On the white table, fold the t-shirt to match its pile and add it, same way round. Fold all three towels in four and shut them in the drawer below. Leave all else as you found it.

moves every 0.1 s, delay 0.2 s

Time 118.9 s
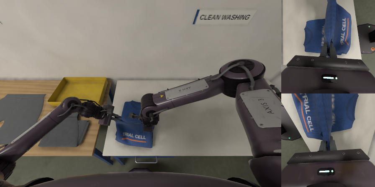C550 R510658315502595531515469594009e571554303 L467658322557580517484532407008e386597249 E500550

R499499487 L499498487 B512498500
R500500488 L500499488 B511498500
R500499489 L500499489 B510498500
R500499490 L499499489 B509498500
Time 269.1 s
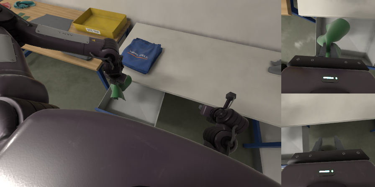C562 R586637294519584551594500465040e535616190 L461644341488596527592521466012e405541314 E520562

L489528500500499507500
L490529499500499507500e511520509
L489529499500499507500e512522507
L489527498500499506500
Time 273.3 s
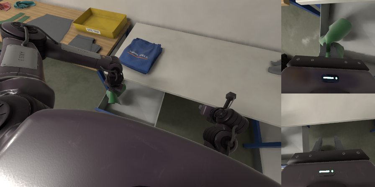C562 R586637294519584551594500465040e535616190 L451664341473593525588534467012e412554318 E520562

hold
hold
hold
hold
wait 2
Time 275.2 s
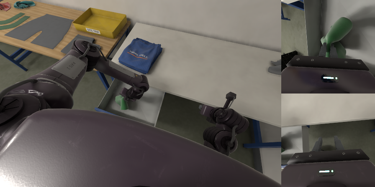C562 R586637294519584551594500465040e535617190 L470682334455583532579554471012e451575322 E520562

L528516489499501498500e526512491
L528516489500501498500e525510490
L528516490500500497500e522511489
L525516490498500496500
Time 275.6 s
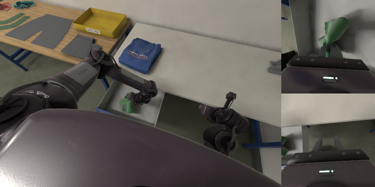C562 R586637294519584551594500465040e535616190 L483690329457585531580552470012e462581318 E520562

L522517491498500494500
L521518492498500492500
L520518492497500492500e497513493
L521518491497500492500e497514492
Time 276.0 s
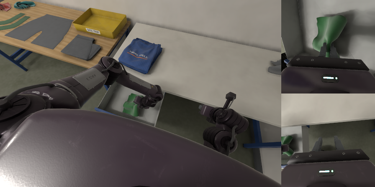C562 R586637294519584551594500465040e534616190 L494698325463588529583546469012e467586314 E520562

L519517493498500493500e499512492
L512510496499501495500
hold
L500499499
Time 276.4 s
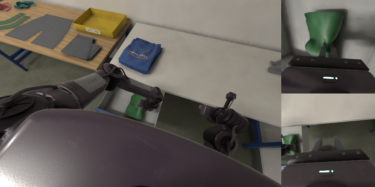C562 R586637294519584551594500465040e535617190 L502705322471592525588536468012e467591311 E520562

hold
hold
L502504498499500499500
L505508497499500498500
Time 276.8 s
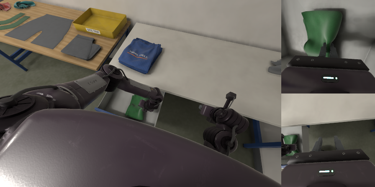C562 R586637294519584551594500465040e535617190 L502705322473593526588535467012e466591311 E520562

L506509497
L505509497500500498500
L505509497499500497500
L505508497
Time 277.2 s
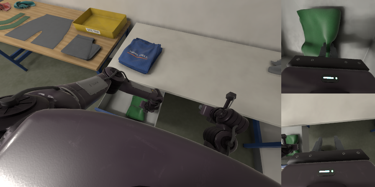C562 R586637294519584551594500465040e535617190 L505710321475594524588533467012e468593309 E520562

L503505498
hold
hold
hold
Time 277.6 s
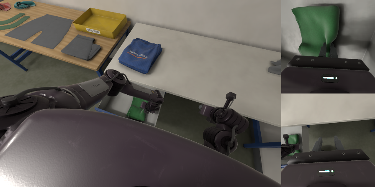C562 R586637294519584551594500465040e535617190 L506711321475594524589532467012e469594308 E520562

hold
L501502499499500497533
L501502499498500494500
L501501499497500493500
L501501499497500493500
L499500500498500493500
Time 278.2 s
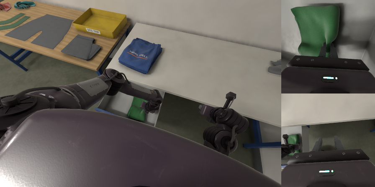C562 R586637294519584551594500465040e535617190 L507711321480595523590527466018e466593310 E520562

L500499499498500494520
L503498498497500493500
L506496497497500492500
L506495497498500493500
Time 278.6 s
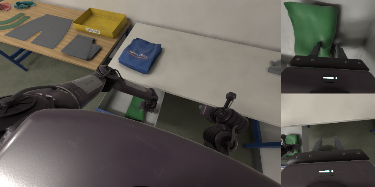C562 R586637294519584551594500465040e535617190 L508711320490598518592516465060e459591312 E520562

L507495497498500493500
L507495497497500493500e491494505
L506493497497500493500e491493506
L503483498e488490507
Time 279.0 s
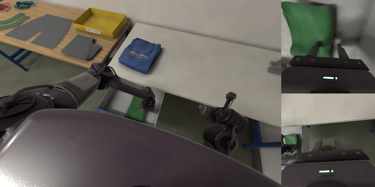C562 R586637294519584551594500465040e535617190 L510709319499599515593506465060e454589315 E520562

L499472500e486485509
L497467500500500499500e487483510
L495467501500500500480e486483510
L489464505502500500500e480480510
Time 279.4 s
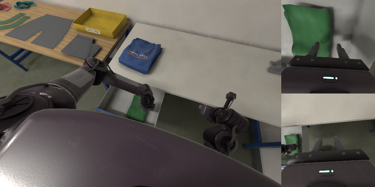C562 R586637294519584551594500465040e535616190 L511701319505599513594500465060e448584319 E520562

L482461508503500499500e473477509
L478461510503500499500e469475507
L478461510504500499500e470476504
L479461510504499499500e470476502
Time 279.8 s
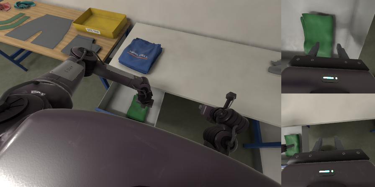C562 R586637294519584551594500465040e535616190 L505684321506599516594500465059e437573322 E520562

L479461510504500499500e469477499
L478460510504500499500e469477496
L479463509503500499500e473478494
L488478505
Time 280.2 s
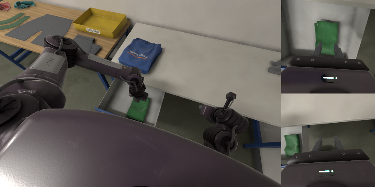C562 R586637294519584551594500465040e535616190 L495665327508597523594500465040e423563322 E520562

L496493501501500500500
hold
hold
hold
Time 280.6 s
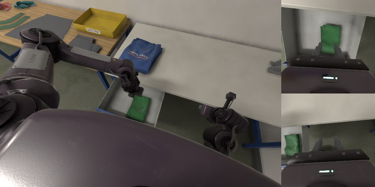C562 R586637294519584551594500465040e535617190 L492659328509596525594500465040e419560321 E520562

hold
hold
B503496500
B506490500
B510484500
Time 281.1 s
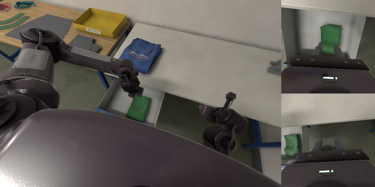C562 R586637294519584551594500465040e536616190 L492659328509596525594500465040e419560321 E520562

B513479500
B517474500
B520470499
B523465499
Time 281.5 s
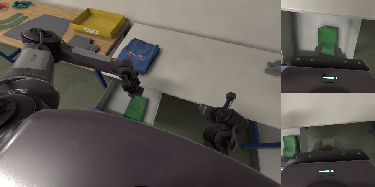C562 R587637294519584551594500465040e535617191 L492659329509597525594500465040e420560321 E520562

B525461500
B527457500
B530454499
L501499499 B532450499
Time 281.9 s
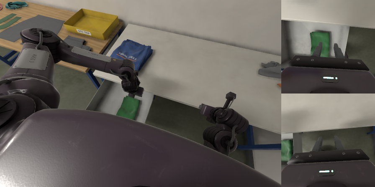C562 R587637294519584551594500465040e538617191 L492659328509597525594500465040e422560322 E520562

B534448500
B535446500
B537443499
B538441499
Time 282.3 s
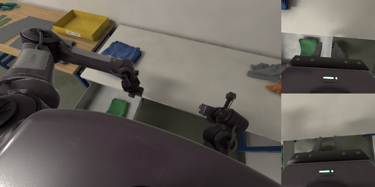C562 R586637294519584551594500465040e539617191 L492659329509597525594500465040e422560322 E520562

B539440499
B539440499
B539439500
B539440500
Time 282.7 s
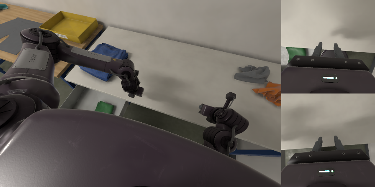C562 R586637294519584551594500465040e539617191 L492659329509597525594500465040e423560322 E520562

B538441499
B537442499
B537443500
B536445500
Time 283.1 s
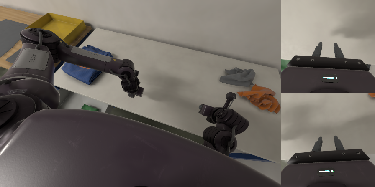C562 R586637294519584551594500465040e538616191 L492659328509597525594500465040e422560322 E520562

B534447499
B532450499
B529454499
B527458500
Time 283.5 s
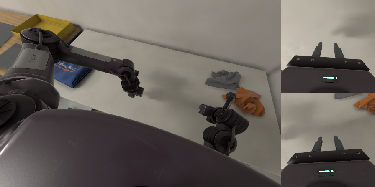C562 R586637294519584551594500465040e537616190 L492659328509597525594500465040e421560321 E520562

B525462500
B522466500
B519470499
B516475499
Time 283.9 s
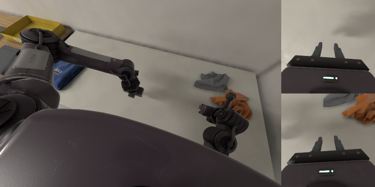C562 R586637294519584551594500465040e534616190 L492659328509597525594500465040e418560321 E520562

B513480500
B510485500
B507490500
B503495500
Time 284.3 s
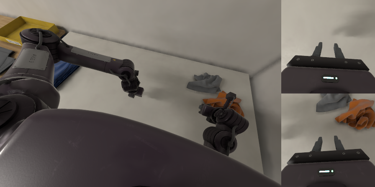C562 R586637294519584551594500465040e534616190 L492659328509597525594500465040e418560321 E520562

hold
hold
hold
hold
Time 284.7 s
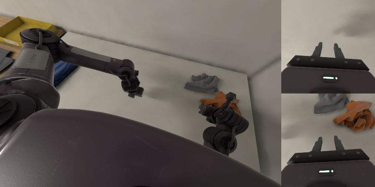C562 R586637294519584551594500465040e534616190 L492659328509597525594500465040e418560321 E520562

hold
hold
hold
hold
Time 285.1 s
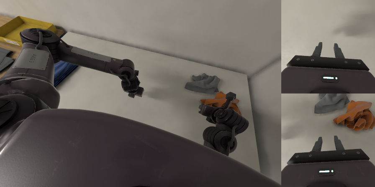C562 R586637294519584551594500465040e535617190 L492659328509597525594500465040e419560321 E520562

E496498
E477493
E446484
E415476
E396470
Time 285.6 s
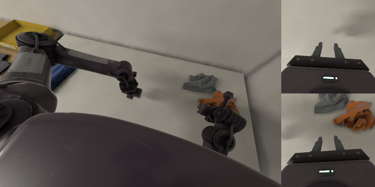C561 R580637301514584553596500473040e538617193 L483660327507597525596500473040e411560313 E515561

E395470
E415476
E448485
hold
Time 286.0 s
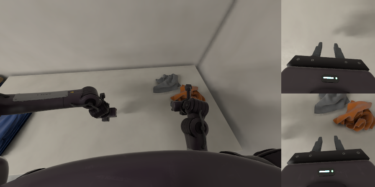C554 R542640327491584554599500517040e550620211 L443663309496597526599500516040e384563266 E490553

hold
hold
hold
hold
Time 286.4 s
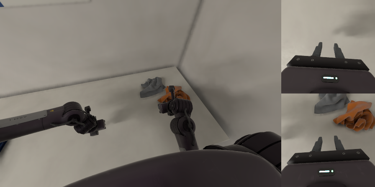C552 R533641330486584553597500525040e551620215 L436663304493597525597500525040e381564256 E485552

hold
B500500498
B503499489
B508498474
B512497457
B515497444
B517496437
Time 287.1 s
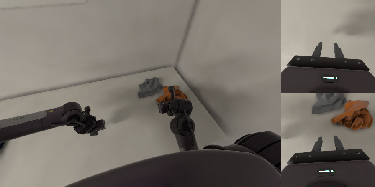C552 R533641331486584553597500525040e551621216 L436663305493596526597500525040e382564260 E485552

B518495435
B517495439
B514497448
B510498461
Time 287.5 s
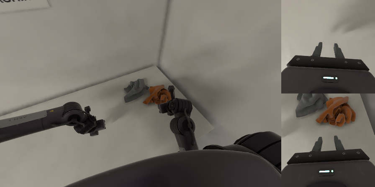C552 R533641330486584553597500525040e551620215 L436663304493597525597500525040e382564259 E485552

B506498478
hold
hold
hold
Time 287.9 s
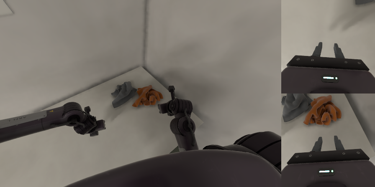C552 R533641329486584553597500525040e550620214 L436663303493597525597500525040e380564255 E485552

hold
hold
hold
hold
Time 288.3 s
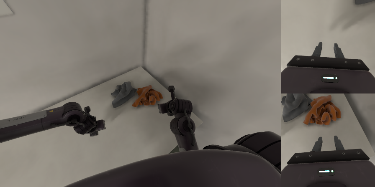C552 R533641330486584553597500525040e551620215 L436663304493596525597500525040e381564256 E485552

hold
L503494509499506502500
L506490520497513504500
L507488525496515505500
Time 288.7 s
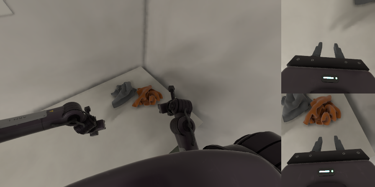C552 R533641330486584553597500525040e551620215 L437662306493597525598501521040e382563257 E485552

L507488525496515505500
L507487524497515505500
L507487523497515505500
L506488523496515505500e517490520
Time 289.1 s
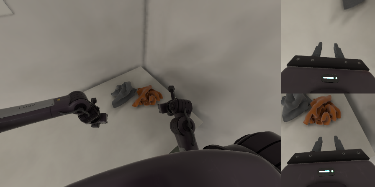C552 R533641330486584553597500525040e551620215 L439658315492597522600508501040e388560266 E485552

L506488523496515505500e519488520
L506488524497515505500
L507490523497515504500
L507499521500515501500
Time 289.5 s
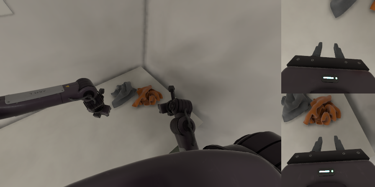C552 R533641330486584553597500525040e551620215 L442653326489598518596515477040e396555274 E485552

L508509518503516497500
L507514516504517495500
L507514517504517495500
L508514517504516495500
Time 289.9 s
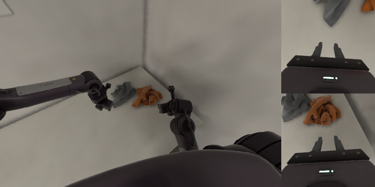C552 R533641330486584553597500525040e551620215 L445654335494598521588515455040e398557276 E485552

L509514517504517494500
L509513517505517494500e502505501
L508513516505516495500
L508513516504517495500
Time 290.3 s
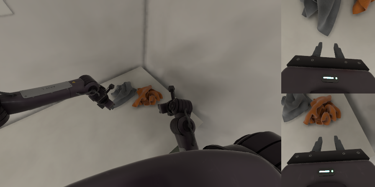C552 R533641330486584553597500525040e551620215 L449661343509596526574511434040e398560276 E485552

L508513514504516495500
L505507508503509497500
L502501502501503499500
hold
